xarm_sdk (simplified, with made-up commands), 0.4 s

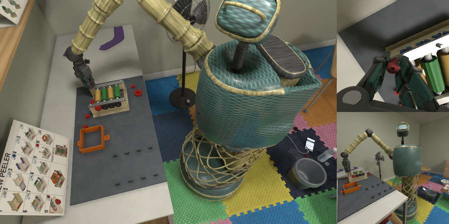R 783 -397 132, 1 1 -100, -77 64 0, 22. Base. Camera 434 568 1012, -9 -58 -81, -98 20 -4
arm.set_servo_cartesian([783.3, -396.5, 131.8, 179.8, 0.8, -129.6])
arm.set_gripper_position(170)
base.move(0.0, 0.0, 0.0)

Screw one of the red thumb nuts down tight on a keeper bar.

arm.set_servo_cartesian([784.4, -396.1, 132.6, 179.8, 0.3, -150.5])
arm.set_gripper_position(93)
